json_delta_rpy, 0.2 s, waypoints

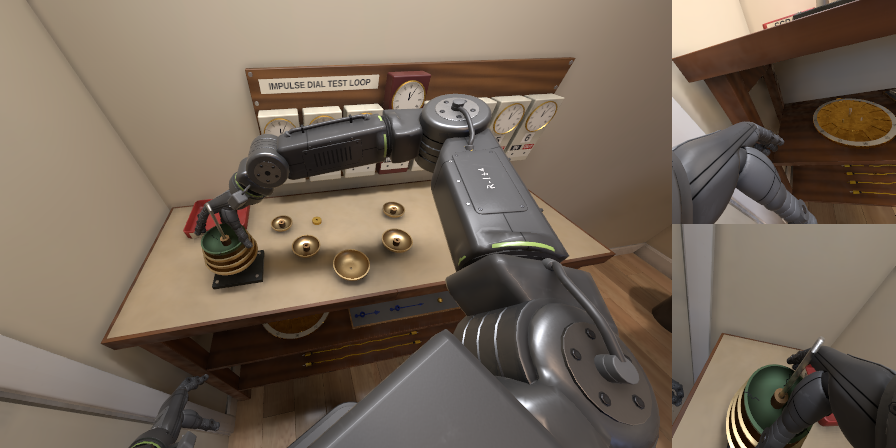R 509 -24 966, -16 27 -95, 77 63 5, 81, tips 11 -17 100, 19 98 100, 4 100 104, -8 32 49, -17 32 45. L 336 139 705, 1 -43 -90, -100 -5 1, 81, tips 13 10 103, 18 -89 104, 3 -89 105, -11 -90 102, -24 -88 86. Base. Head -33 44. Camera 121 -45 1312, 60 -40 -70, -55 -83 0

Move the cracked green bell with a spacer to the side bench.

{"right": {"position": {"x": -0.1, "y": -0.1, "z": 0.1}, "thumb": {"thumb_x": 0.5, "thumb_y": 6.0, "thumb_z": 2.0}, "index": {"index_x": 0.5, "index_y": -8.4, "index_z": 2.7}, "middle": {"middle_x": 1.0, "middle_y": -7.6, "middle_z": 0.5}, "ring": {"ring_x": -0.6, "ring_y": 0.9, "ring_z": 2.9}, "little": {"little_x": -0.2, "little_y": 0.6, "little_z": 2.5}}, "left": {"position": {"x": 0.1, "y": 0.2, "z": -0.1}}, "base": {"forward": -0.1, "left": 0.1, "turn_left": 0.0}}
